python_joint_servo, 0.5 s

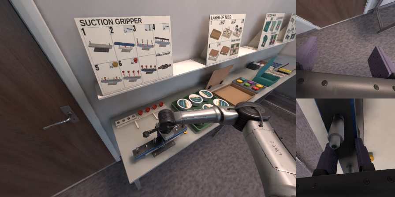R joints 85 51 -97 117 -98 81 -28, 454 -222 88, 1 0 -100, 100 8 1, 35. L joints 66 122 -40 137 -72 64 0, 294 457 370, 62 -4 -79, -34 -91 -22, 94. Torso joints 330. Base. Head -24 42. Camera 237 -34 636, 68 -30 -67, -41 -91 0
right.servo_j([1.490, 0.889, -1.699, 2.045, -1.710, 1.422, -0.481])
right.gripper.move(0.035)
left.servo_j([1.152, 2.131, -0.694, 2.384, -1.265, 1.117, 0.003])
left.gripper.move(0.094)
torso.move(0.330)
base.move(0.000, 0.000, 0.000)
head.move(-0.418, 0.729)

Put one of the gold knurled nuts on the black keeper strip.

right.servo_j([1.493, 0.890, -1.697, 2.047, -1.707, 1.424, -0.481])
right.gripper.move(0.058)
head.move(-0.416, 0.730)
